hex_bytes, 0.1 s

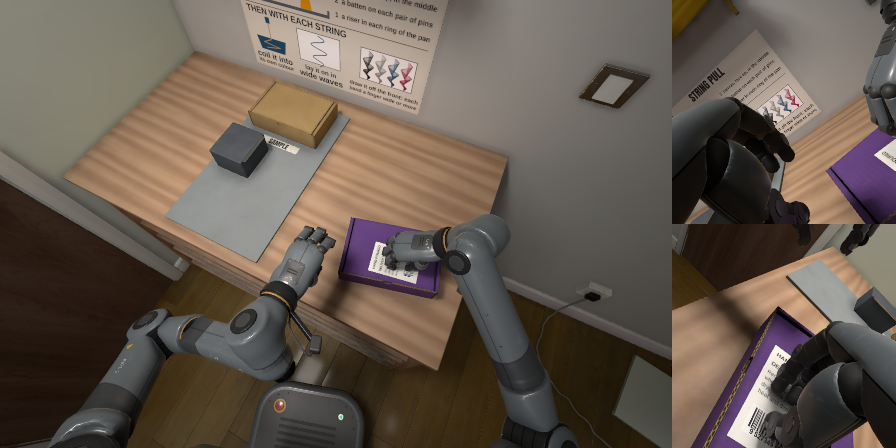R 135 703 242, -2 100 2, -96 -2 29, 17, tips 17 32 122, 25 65 125, 6 65 124, -14 67 121. L -46 611 233, 21 85 49, -34 53 -78, 39, tips 16 -19 124, 26 -75 125, 6 -75 125, -15 -75 121. Base. Camera 1636, -3 89 45, 100 3 0

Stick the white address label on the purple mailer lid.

7FD7F977E800800800B247F67E58048008008008008148038008008007E18077EA8008008008A8800800800800800800800800800800800800800800800
